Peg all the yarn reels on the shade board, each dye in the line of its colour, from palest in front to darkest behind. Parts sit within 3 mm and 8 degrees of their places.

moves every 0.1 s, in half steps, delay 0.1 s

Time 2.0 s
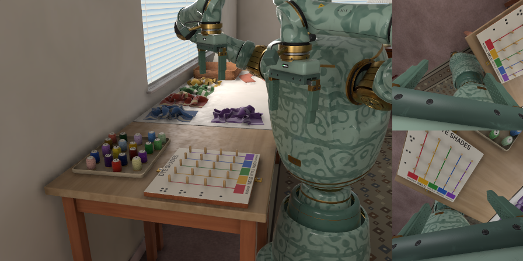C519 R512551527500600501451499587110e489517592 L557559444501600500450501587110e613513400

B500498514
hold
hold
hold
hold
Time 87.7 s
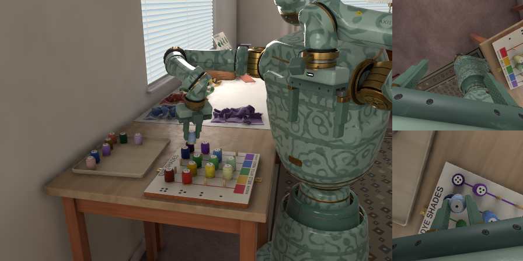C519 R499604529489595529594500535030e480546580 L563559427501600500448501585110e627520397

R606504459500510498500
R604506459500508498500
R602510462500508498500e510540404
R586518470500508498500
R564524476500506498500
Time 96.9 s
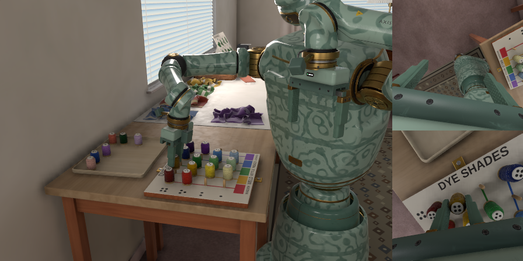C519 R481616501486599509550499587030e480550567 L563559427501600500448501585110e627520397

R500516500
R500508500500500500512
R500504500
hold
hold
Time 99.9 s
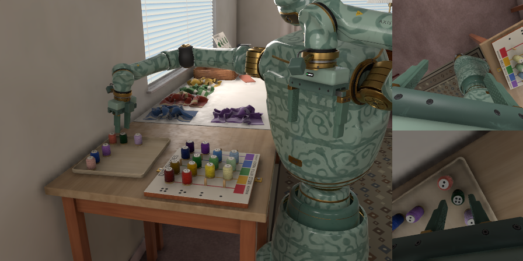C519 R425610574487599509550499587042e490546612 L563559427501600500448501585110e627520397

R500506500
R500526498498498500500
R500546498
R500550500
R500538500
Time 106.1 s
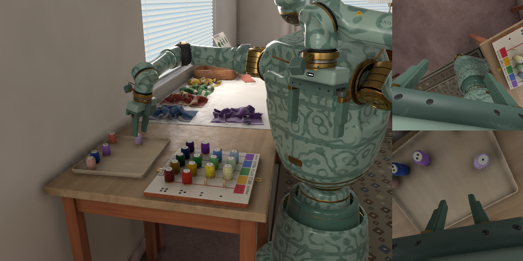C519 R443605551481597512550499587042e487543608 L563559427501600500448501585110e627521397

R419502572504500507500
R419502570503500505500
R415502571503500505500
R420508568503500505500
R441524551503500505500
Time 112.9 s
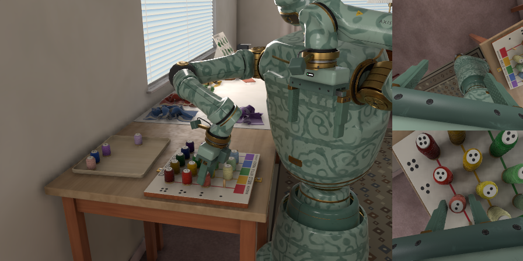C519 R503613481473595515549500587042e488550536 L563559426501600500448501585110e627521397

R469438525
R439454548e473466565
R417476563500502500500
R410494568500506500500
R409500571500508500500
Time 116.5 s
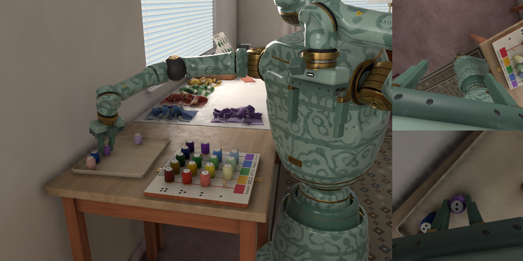C519 R415620547479595522570499571030e480553581 L563559427501600500448501585110e627521397

R504470501
R514444499500502500500
R544434497500510500500
R574444492500522500500
R592460491500532500500
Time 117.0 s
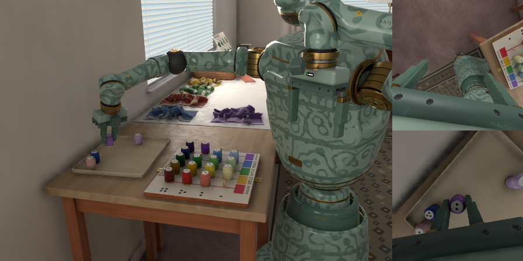C519 R423608546480595523575500566030e481545587 L563559427501600500448501585110e627521397

R604476490500538498500
R608488489502540498500
R610494489502540498500
R610500489500540498500
R610502489500540498500
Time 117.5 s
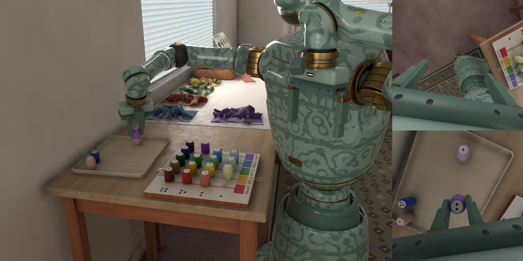C519 R450604543488595528593501537030e482542594 L563559426501600500448501585110e627521397

R608502487500540498500
R608502487500540498500
R610504487500542498500e500518500
R610504489500542498500e499524496
R610504489500540498500
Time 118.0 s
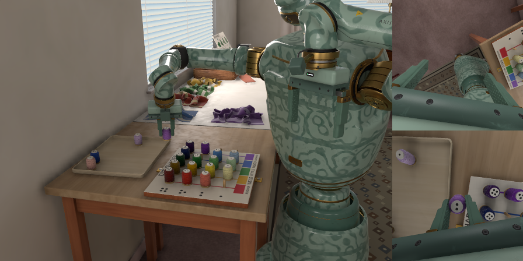C519 R478603540498595530600501502030e483546595 L563559427501600500448501585110e627520397

R610504487500540498500
R609504485500540498500
R610504487500540498500
R610506489502540498500
R608510487500540498500
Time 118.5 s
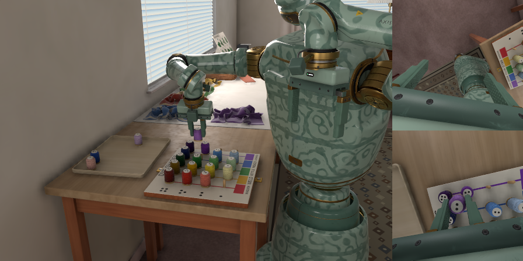C519 R506604537509595529595501468030e482554591 L563559427501600500448501585110e627520397

R587518488500534498500
R568524492500526498500
R538518496500514498500
R516508499500506498500
hold
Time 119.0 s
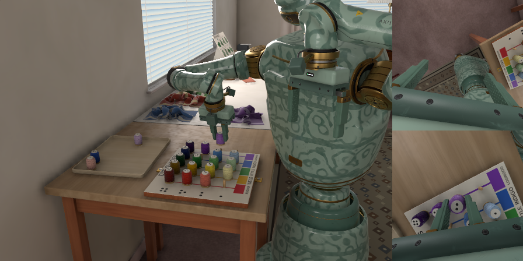C519 R520607535514595526587500451030e482563586 L563559427501600500448501585110e627520397

hold
R500516498
R500528498
R500536498
R500536500
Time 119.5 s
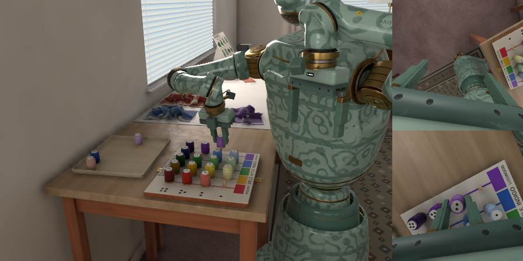C519 R520611535515595526587500450030e482566586 L563559427501600500448501585110e627520397

R500534500500500500500
R500528502
R500518500
R502508500500500500513
R502504500
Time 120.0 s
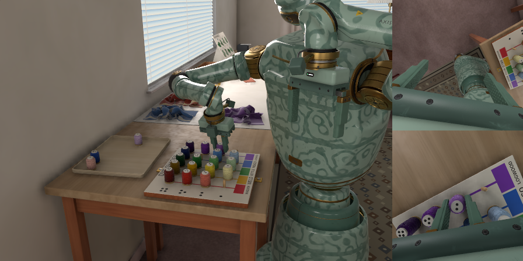C519 R520617535515595526587500450038e483568587 L563559427501600500448501585110e627520397

hold
hold
R500496502
R500472502
R497446503
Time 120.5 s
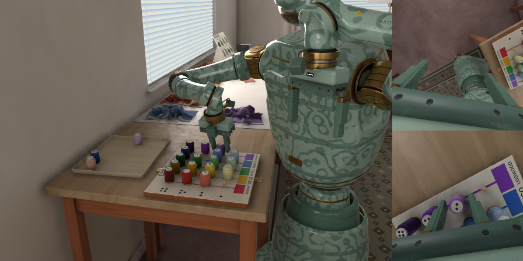C519 R520613535515595527587500450043e483567587 L563559427501600500448501585110e627520397

R476440511
R450450525
R424472539502500500500
R411490543504500499500
R405500545504500499500
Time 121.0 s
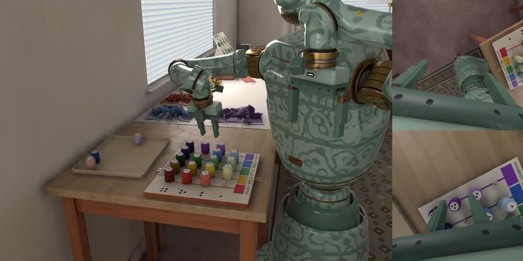C519 R506604542516595527587500450043e484556597 L563559427501600500448501585110e627520397

R403502545506500499500
R404502547506500499500
R404502547506498499500
R406502547506498499500
R404502547506500499500
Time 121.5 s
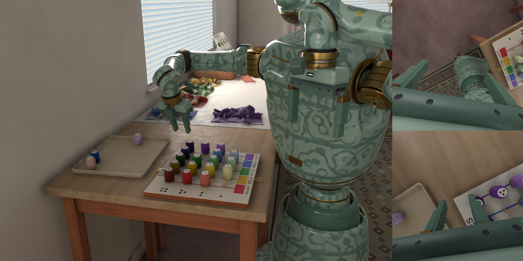C519 R481604553518593532587500451043e486549606 L563559427501600500448501585110e627520397

R403502545506500499500
R401504546506500499500
R403504545506498499500
R403502545504498499500
R403502545504498499500
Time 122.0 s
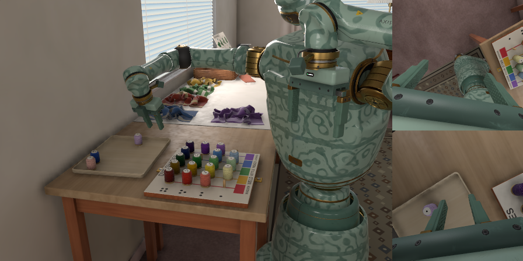C519 R455604565521591536587499450043e485545603 L563559427501600500448501585110e627520397

R409506544506500499500
R437524530
R465540516504498501500e492522479
R487534507
hold
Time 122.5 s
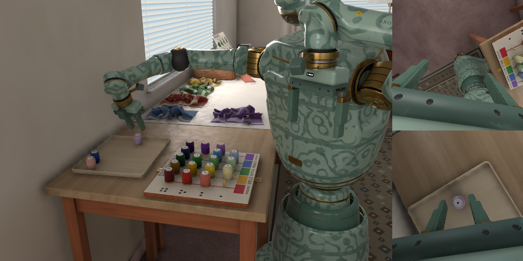C519 R441610572522589539587500451043e483548597 L563559427501600500448501585110e627521397

R500502500500500502500
hold
R502506500
R502526500
R502546502
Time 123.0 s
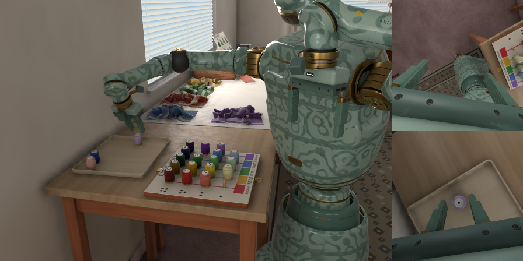C519 R441613572522590539587501451043e483549597 L563559427501600500448501585110e627521397

R502550502
R502540500
R502524500
R500508500
hold
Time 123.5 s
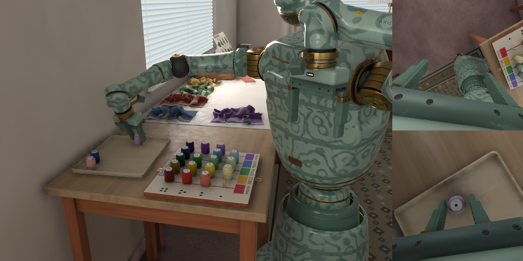C519 R441619572521590539587501451043e483553596 L563559427501600500448501585110e627521397

R500500500500502500483
hold
R502502502500500500500
hold
R502498500
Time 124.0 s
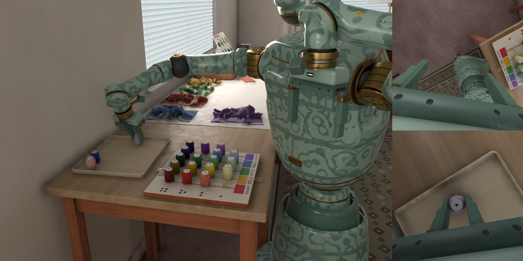C519 R441619572522590539587501450030e483553596 L563559427501600500448501585110e627521397

R504470499500500500495
R513442495
R543432483
R575444468
R594462460
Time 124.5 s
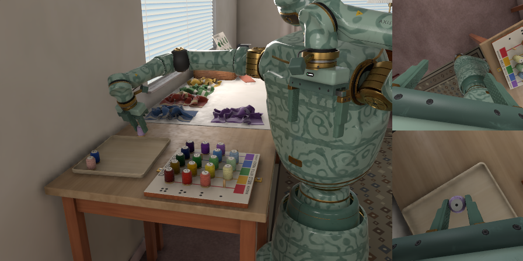C519 R450607568521590539587501451030e484546601 L563559427501600500448501585110e627521397

R601478456
R607488455e507488513
R607496455e503498505
R606500453
R608504452
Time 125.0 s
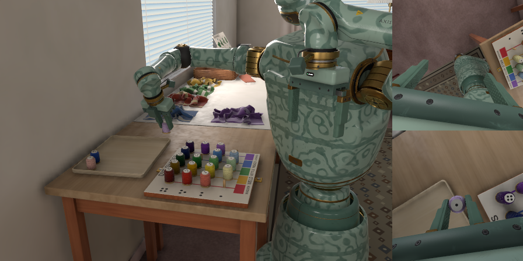C519 R476603557521590539587501450030e486546604 L563559427501600500448501585110e627520397

R610502452
R608502452
R608504452
R606504453
R606502453
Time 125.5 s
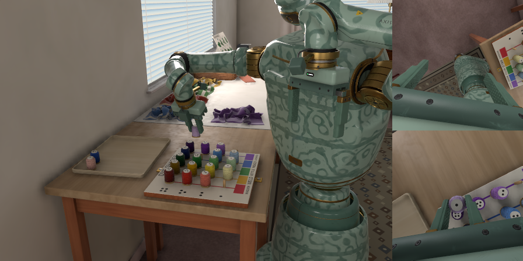C519 R506603544521590539587501450030e482553595 L563559427501600500448501585110e627520397

R608502452
R610504452
R603506456
R584516464
R558526473
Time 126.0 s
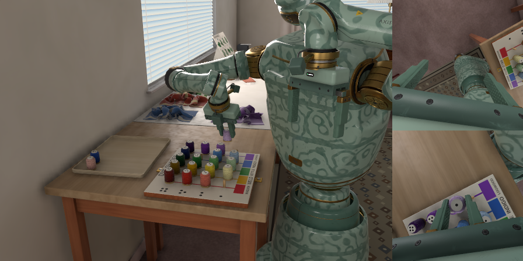C519 R531605533521590539587501451030e481564574 L563559426501600500448501585110e627520397

R532522485
hold
hold
hold
R502514500
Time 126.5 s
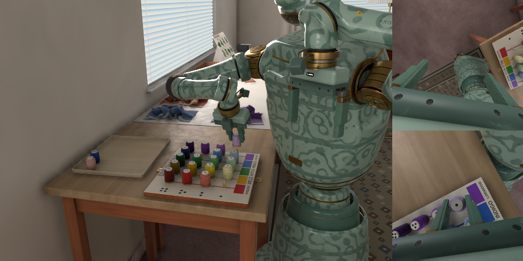C519 R533607532521590538587500450030e482568570 L563559427501600500448501585110e627520397

R502528500
R502536500e505520503
R500536500e505520503
R500532500
R500528500
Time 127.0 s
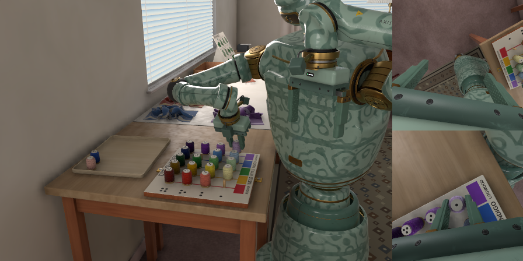C519 R533614532522590539587500450030e483573571 L563559426501600500448501585110e627521397

R500518500
R500510500500500500512
hold
hold
hold
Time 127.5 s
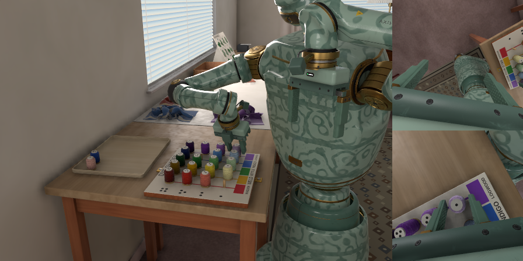C519 R533617532522590539587500450042e483574572 L563559426501600500448501585110e627521397

R502498502
R502478502
R498456500500498500500
R485442499500490500500
R471446498500480500500
R448466497500470500500
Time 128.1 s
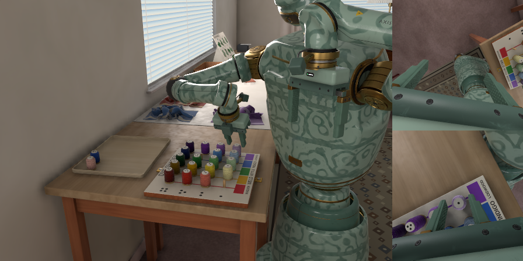C519 R531607532520590539589500454042e481565570 L563559427501600500448501585110e627521397

R427488495500464500500
R417500493500462500500
R417502493500462500500
R419502493500462502500
R419502493500462502500
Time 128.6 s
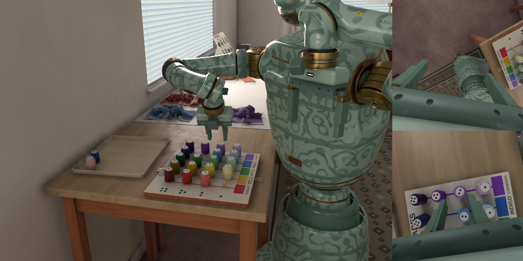C519 R510604530506590544599500488042e479549572 L563559427501600500448501585110e627521397

R417502493500460500500
R417502493500460500500e501462506
R419500493498462502500
R418500491498462502500
R418500491500460502500
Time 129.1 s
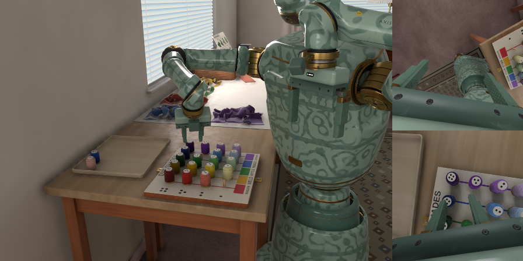C519 R488604527491590543598500522042e480540573 L563559427501600500448501585110e627521397

R418502491500460502500
R419502493500462500500
R417502493500462500500
R419502493498462500500
R420502490498462502500
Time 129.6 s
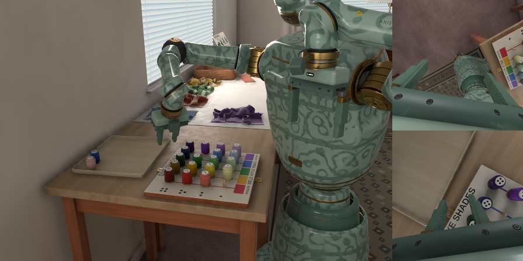C519 R469604525478590539586499551042e480535574 L563559427501600500448501585110e627521397

R418502491498462502500
R418502491500462502500
R421502492500462500500
R420502490498462500500
R420502490498462500500
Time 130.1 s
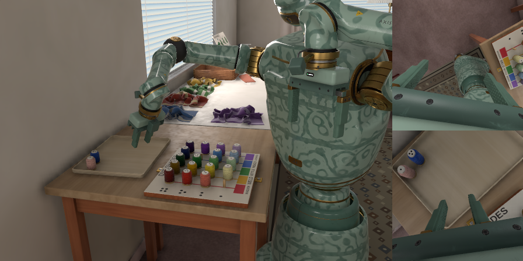C519 R447604523467590529564499577042e480536575 L563559426501600500448501585110e627521397

R418502491500462500500
R418502491500460502500
R420502490498462502500
R420502490498462500500
R418504491498462500500
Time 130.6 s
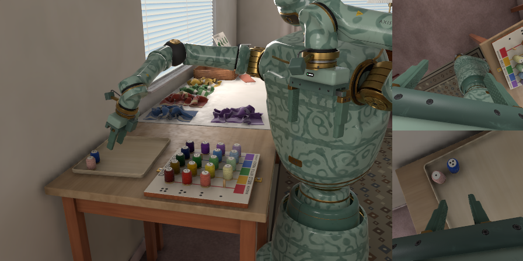C519 R424604520458590515531498595042e480539574 L563559427501600500448501585110e627521397

R418506491500460500500
R427510491498462500500
R451524492498468500500
R478538494498476500500
R495530497
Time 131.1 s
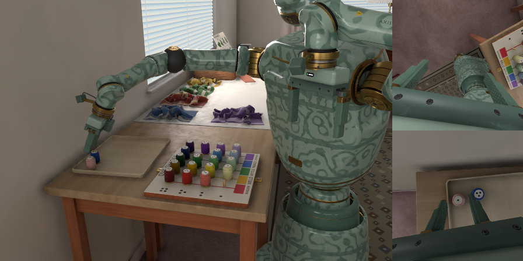C519 R408607518456590503503498600042e479545570 L563559427501600500448501585110e627521397

hold
hold
hold
R502526502
R500548502
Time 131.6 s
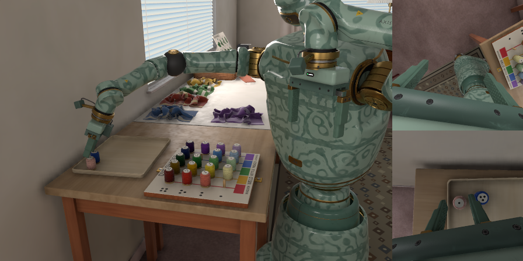C519 R408610518456590501500499600042e479547570 L563559427501600500448501585110e627521397

R500552502
R502540500
R502522500
hold
hold
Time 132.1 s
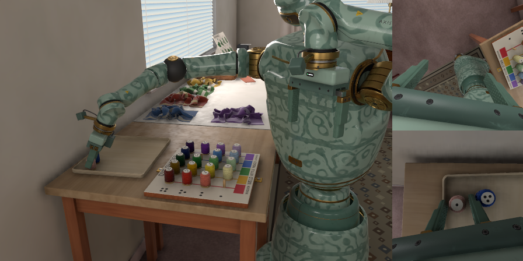C519 R408620518456590501500499600042e479551569 L563559427501600500448501585110e627521397

R500500502500500500483
hold
hold
hold
R502496500
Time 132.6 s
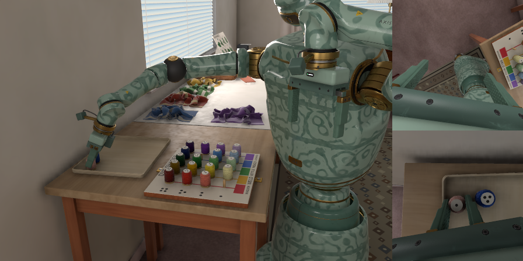C519 R408620518456590501500499600030e479551569 L563559427501600500448501585110e627521397

R506470499
R513444495
R540436485
R568444473e501460524
R589460467500506500500
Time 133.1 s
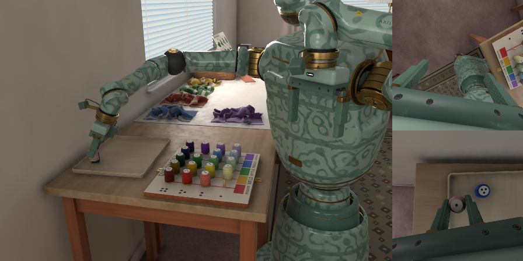C519 R418606515456590501500499600030e479543573 L563559427501600500448501585110e627521397

R596476463500512500500
R602488462502518500500
R602494462502522500500
R602500462500524500500
R602502460500524498500
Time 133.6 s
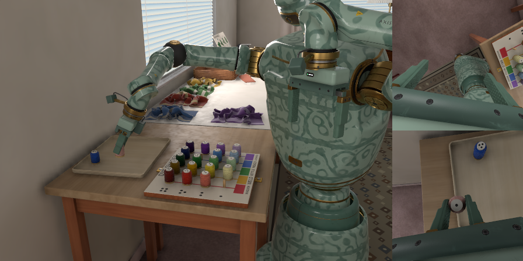C519 R441603506456589508516499599030e480537570 L563559426501600500448501585110e627521397

R604504459500524498500
R600504462500524498500
R602502462500524500500
R604502461500524500500
R602502462500524500500
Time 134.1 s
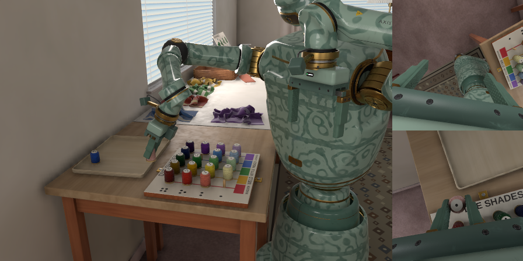C519 R467603496458589517536500593030e482535556 L563559427501600500448501585110e627521397

R602504462500524498500
R600502462500524498500
R602502462500524498500e526506431
R602502462500522500500e530510430
R602504462500522500500
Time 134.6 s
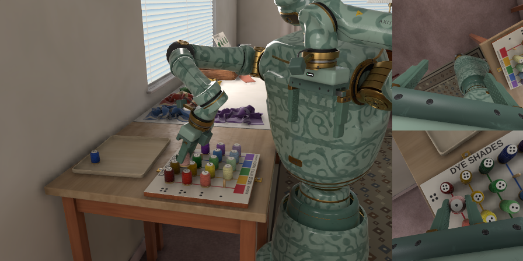C519 R494603486463589525555500583030e489536538 L563559426501600500448501585110e627520397

R600506462500524498500
R597510465500524498500
R582518470500518500500
R559520479500514500500
R532516489
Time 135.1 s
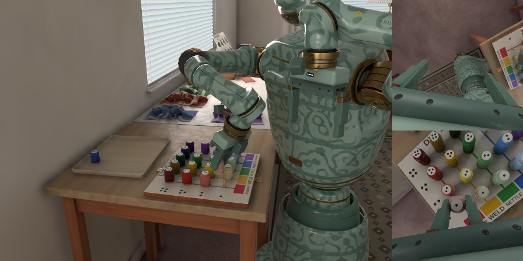C519 R516606478468589531570500572030e499541522 L563559426501600500448501585110e627520397

hold
hold
hold
hold
R500514500
R500526500
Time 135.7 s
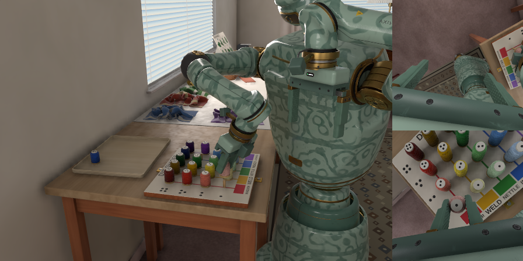C519 R517607477468590531570500571030e500542521 L563559426501600500448501585110e627520397

R500534500
R500536500
R500534500
R500528500
R500516500
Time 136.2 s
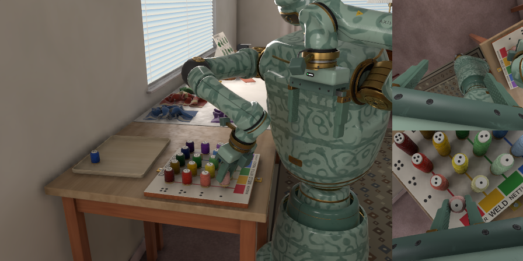C519 R517616477468589531570500571030e500547520 L563559426501600500448501585110e627520397

R500510502500500500513
hold
hold
hold
R500496500
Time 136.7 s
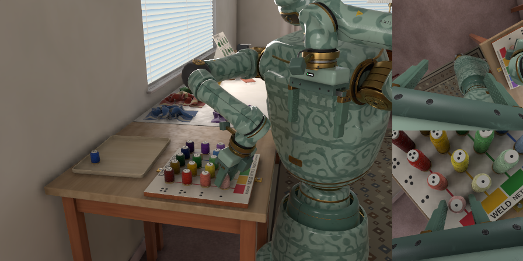C519 R517617478468589531570500571043e500548520 L563559426501600500448501585110e627520397

R500470500e495480507
R497444503
R475440516
R449452529
R422474539500496500500
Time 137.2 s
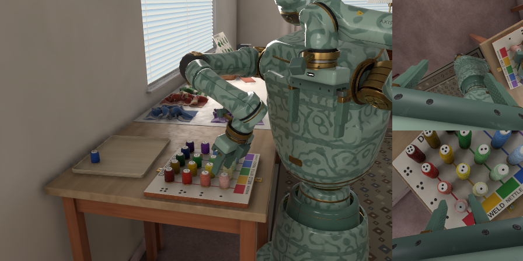C519 R510605481468590531570500571043e496540525 L563559426501600500448501585110e627520397

R410492546500492500500
R404502549500490500500
R404502549500488500500
R406502549500486500500e468492572
R404500549500486502500e472494571
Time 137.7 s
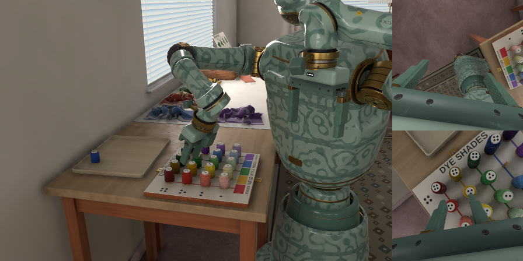C519 R485604493466590527562500578043e486536543 L563559426501600500448501585110e627520397

R404502549500486502500
R406500547500486502500
R406500547500486500500
R404500549500486500500
R406502549500486502500
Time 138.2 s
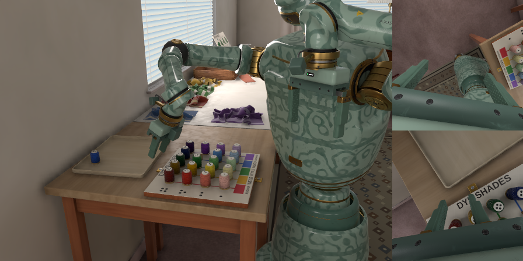C519 R460604506463590523551499586043e481536561 L563559427501600500448501585110e627521397

R404502549500486502500
R406500549500486502500
R406500549500486500500
R406500549500486500500
R406502549500486500500
